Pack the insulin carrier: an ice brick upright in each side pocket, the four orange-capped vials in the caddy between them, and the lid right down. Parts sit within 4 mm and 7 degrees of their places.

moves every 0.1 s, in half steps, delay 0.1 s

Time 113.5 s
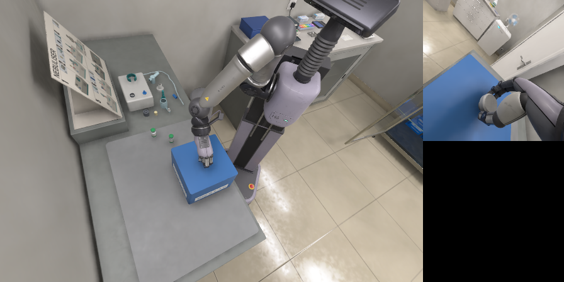C556 R516659334501600499528499404034t513514605i520561605m505561605r491536547e550559375

R502496501t500493500i500508500m500508500r500499502
R500482500m500507500r500499504
R502464501t500498500i500503500m500503500r500498505
R503436502t500493500i500509500m500509500r500499505
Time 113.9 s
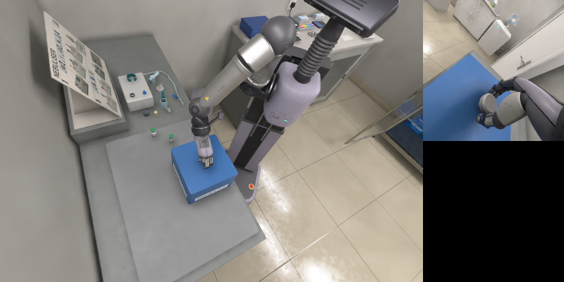C556 R515658335501600499528499404047t512509605i520568605m505568605r491535549e551559375

R507416507t500490500i500512500m500512500r500499504
R512404525m500510500
R516406543
R518426551r500500501
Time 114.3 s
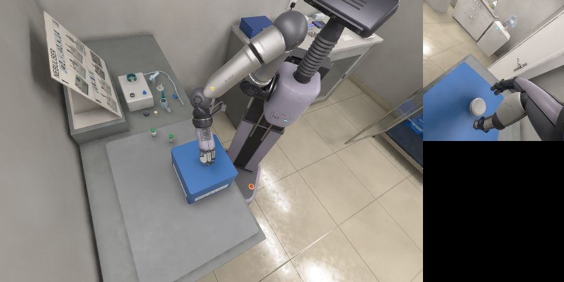C556 R516646336501600499528499404066t512500605i520579606m506579606r491534555e559557380

R519450547t500499500e553496529
R513474531e535500512
R507488515
hold
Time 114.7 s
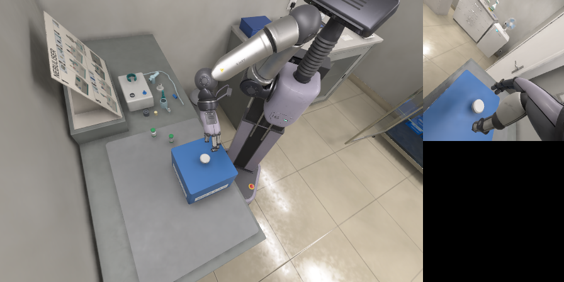C556 R518636343501600499528499404070t512498605i520581605m506580606r491534555e569555385

hold
hold
hold
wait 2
R500502500
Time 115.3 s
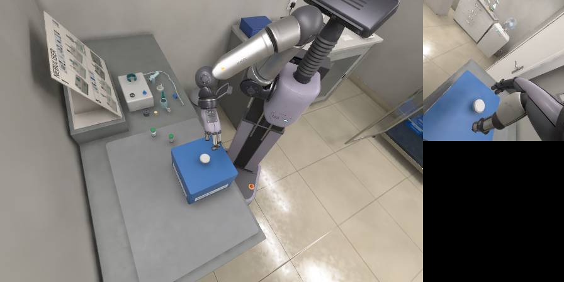C556 R519636344501600499528499404070t512498605i520581605m506580606r491534555e569555385

hold
hold
hold
R503498499
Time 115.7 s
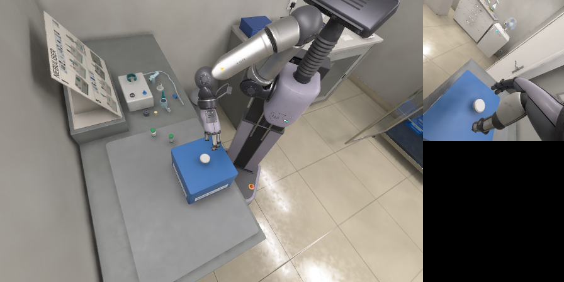C556 R518636344501600499528499404070t512498605i520581605m506580606r491534555e569555385

hold
hold
hold
hold
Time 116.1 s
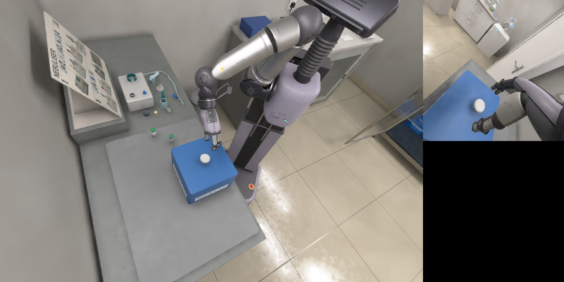C556 R518636344501600499528499404070t512498605i520581605m506580606r491534555e569555385

hold
hold
hold
hold
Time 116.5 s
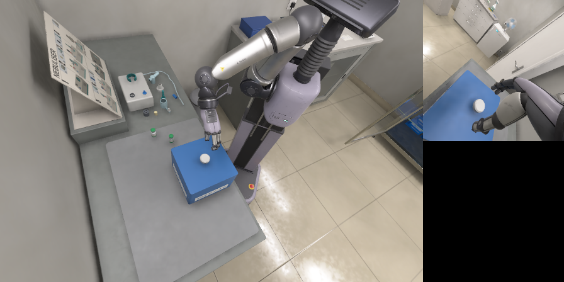C556 R518636344501600499528499404070t512498605i520581605m506580605r491534555e569555385

done
